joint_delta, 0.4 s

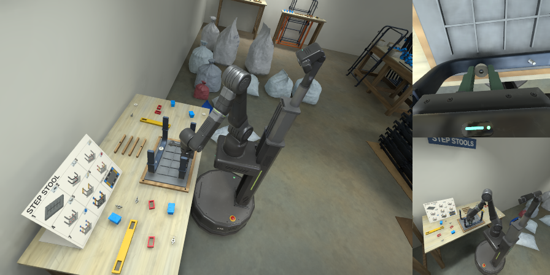R joints -49 33 110 0 37 49, 352 233 77, 0 0 -100, 0 -100 0, 26. Torso joints 410. Base. Camera 282 1011 1047, -2 -73 -68, -98 -13 16

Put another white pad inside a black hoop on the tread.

R500523505500471500474 B500500500
